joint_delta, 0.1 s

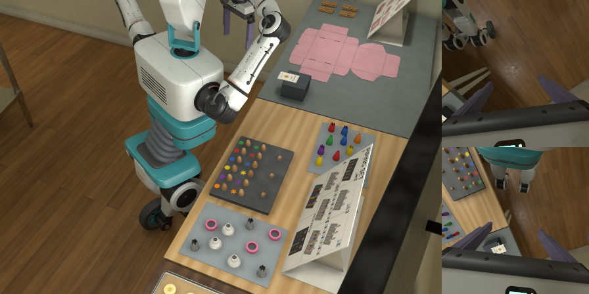R joints 132 -1 -94 74 -48 97 -104, 366 66 329, 0 0 -100, 0 100 0, 128. L joints -11 116 20 97 116 -94 15, 390 460 233, 0 0 -100, 0 100 0, 128. Torso joints 295. Base. Camera -612 -1071 1223, 44 55 -71, 79 -61 2

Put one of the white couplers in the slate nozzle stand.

R500501500501500500500500 L500501500500500500501500 B500500483
